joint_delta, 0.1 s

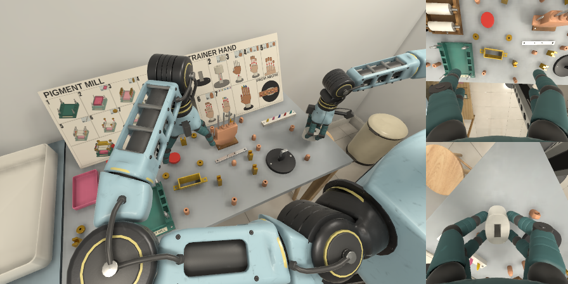R joints 93 49 -103 123 -94 80 116, 384 -145 65, 0 0 -100, -75 66 0, 27, tips 19 -21 130, 19 22 131, -19 23 131, -19 -22 131. L joints 129 76 -111 114 -75 102 -53, 400 339 236, 0 0 -100, 0 -100 0, 112, tips 19 66 131, 19 -66 131, -19 -66 131, -19 66 131. Torso joints 669. Base. Camera 60 401 676, 57 -23 -79, -41 -91 -3

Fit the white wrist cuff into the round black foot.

R508459517494522511468485t500511496i500480492m500479492r500519493 B500500500
